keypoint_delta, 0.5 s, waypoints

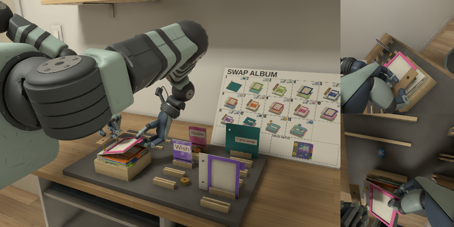R -107 363 812, -90 25 -36, 24 97 8, 2, tips 13 32 104, 17 47 106, 3 45 105, -11 43 102. L -203 359 819, -6 100 -2, -89 -4 46, 10, tips 15 -23 91, 15 -53 92, 5 -38 54, -8 -36 48. Base. Camera 470, -1 33 94, 100 3 0

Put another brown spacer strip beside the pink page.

R501499501498488499504511501t500494500i500505500m500507500r500509500 L504504494509500496492500505t500496498i501504498m500500500r500500500 B500500500
